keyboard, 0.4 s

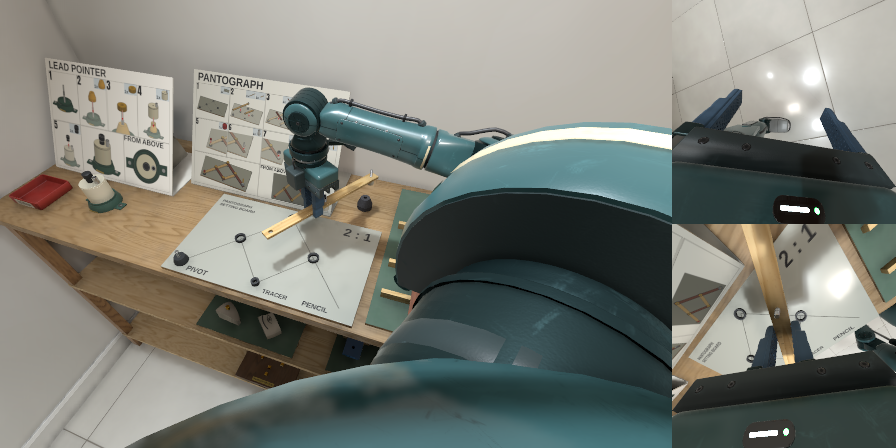R -47 457 483, 0 100 0, 64 0 -77, 21. L -297 879 -157, -8 82 -56, -65 38 66, 110. Base. Head -48 46. Camera 1426, 0 72 69, 100 0 0

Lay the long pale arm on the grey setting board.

R> a109 f10 w6 e7 x20
